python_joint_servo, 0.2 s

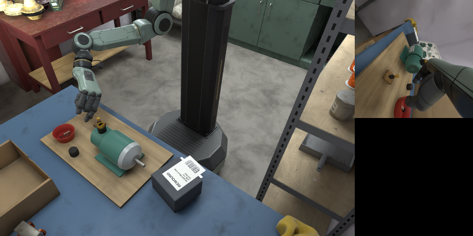R joints 13 11 85 50 -70 -113, 664 31 94, 60 3 -80, 12 98 13, 26, tips 19 25 148, 19 88 150, 8 52 89, -13 48 79. Torso joints 789. Base. Camera 976 764 771, -54 -47 -70, -66 75 0
arm.servo_j([0.222, 0.192, 1.491, 0.877, -1.227, -1.967])
arm.gripper.move(0.026)
arm.move_thumb(0.019, 0.025, 0.148)
arm.move_index(0.019, 0.088, 0.150)
arm.move_middle(0.008, 0.052, 0.089)
arm.move_ring(-0.013, 0.048, 0.079)
torso.move(0.789)
base.move(0.000, 0.000, 0.000)

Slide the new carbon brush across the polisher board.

arm.servo_j([0.215, 0.068, 1.599, 0.922, -1.164, -2.061])
arm.move_middle(0.007, 0.052, 0.090)
